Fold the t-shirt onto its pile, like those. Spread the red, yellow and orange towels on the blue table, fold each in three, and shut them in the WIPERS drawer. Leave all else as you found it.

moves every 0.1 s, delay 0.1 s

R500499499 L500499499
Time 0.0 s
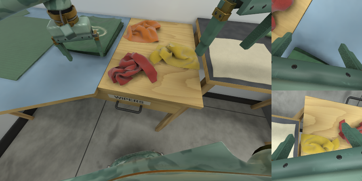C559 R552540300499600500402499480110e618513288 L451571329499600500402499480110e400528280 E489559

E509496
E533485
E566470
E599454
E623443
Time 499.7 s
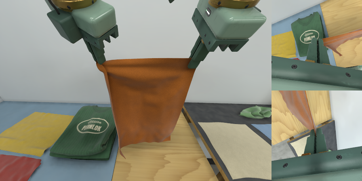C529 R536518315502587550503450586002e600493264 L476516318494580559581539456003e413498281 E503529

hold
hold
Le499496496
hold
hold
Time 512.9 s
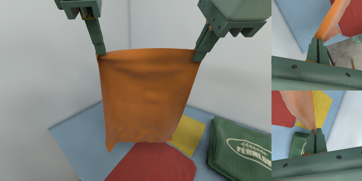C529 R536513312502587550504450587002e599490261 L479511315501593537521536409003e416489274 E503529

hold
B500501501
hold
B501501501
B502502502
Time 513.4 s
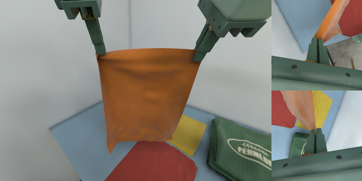C529 R536513312502587550504450586002e599490261 L479511315501593537521536409003e416489275 E503529

B502502503
B501502503
B501502503
B502502503
B502503504
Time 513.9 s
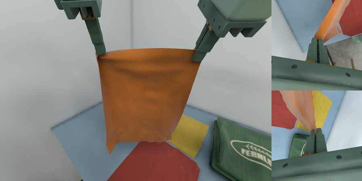C529 R536513312502587550504450586002e599490261 L479511315501593537521536409003e416489275 E503529

L500500500 B502503504
B502503504
B502504505
B502504505
B503504505
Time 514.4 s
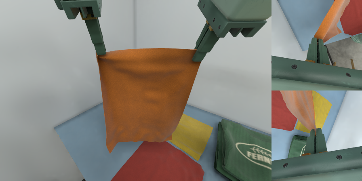C529 R536513312502587550504450586002e599490261 L479511315501593537521536409003e417489275 E503529

B503504505
B503504506
B503504506
B503505506
B503505506
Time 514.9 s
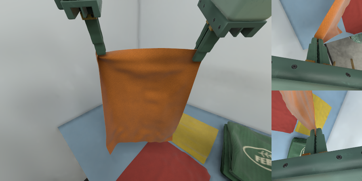C529 R536513312502587550504450586002e599490261 L479511315501593537521536409003e417489275 E503529

B503504506
B503504506
B503505506
B503505506
B503505506
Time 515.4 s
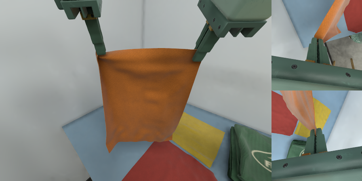C529 R536513312502587550504450586002e599490261 L479511315501593537521536409003e417489275 E503529

B502504506
B502504506
B503504506
B503505505
B503505505
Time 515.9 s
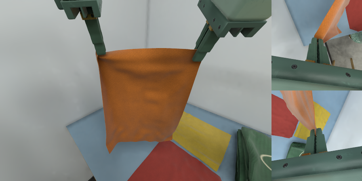C529 R536513312502587550504450586002e599490261 L479511315501593537521536409003e417489275 E503529

B503504505
B502503505
B502503505
B502504505
B502504504
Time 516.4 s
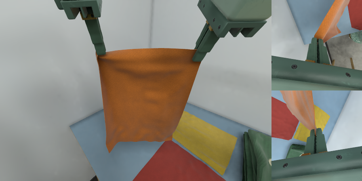C529 R536513312502587550504450586002e599490261 L479511315501593537521536409002e416489275 E503529

B502503504
B502502504
B502502503
B502502503
B501502502
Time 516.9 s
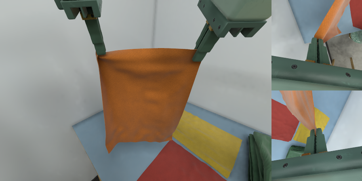C529 R536513312502587550504450586002e599490261 L479511315501593537521536409002e416489274 E503529

B501502502
hold
B501501501
hold
B500500501
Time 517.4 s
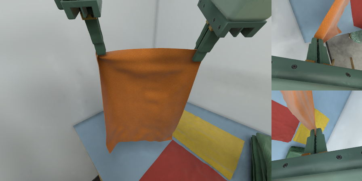C529 R536513312502587550504450586002e599490261 L479511315501593537521536409002e416489274 E503529

B501502503
B505509511
B511518523
B516525533
B518529539
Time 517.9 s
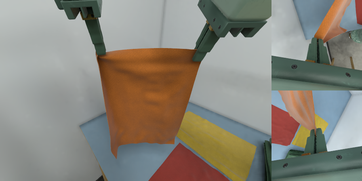C529 R536513312502586550504450586002e600491259 L479511315500593537520537409002e418489275 E503529

B518530539
B515525533
B511517522
B505508510
hold
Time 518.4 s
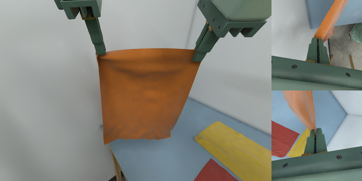C529 R536513312503587550504450587002e600490260 L479511315501593537521536409002e418489274 E503529

hold
hold
hold
hold
hold
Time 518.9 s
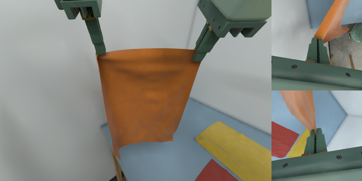C529 R536513312503587550504450587002e599490261 L479511315501593537521536409002e417489274 E503529

hold
hold
hold
hold
hold
